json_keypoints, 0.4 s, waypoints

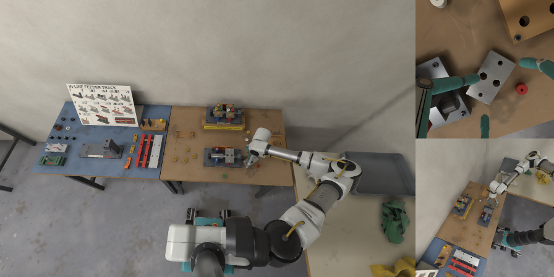R 490 -254 43, 0 0 -100, -80 -61 0, 87, tips 0 -16 199, 58 33 200, -58 34 200. Base. Camera 41 -5 1172, 45 3 -89, 5 -100 0
{"arm": {"points": [490.2, -254.1, 162.7, 532.9, -221.9, 42.7, 447.7, -286.7, 42.8], "thumb": [0.0, -15.6, 199.4], "index": [58.4, 33.4, 199.8], "middle": [-57.9, 33.7, 199.7]}, "base": [0.0, 0.0, 0.000]}

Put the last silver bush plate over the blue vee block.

{"arm": {"points": [465.2, -274.5, 154.6, 507.5, -241.7, 34.7, 423.0, -307.3, 34.6], "index": [58.5, 33.8, 199.7], "middle": [-58.7, 34.4, 199.5]}}
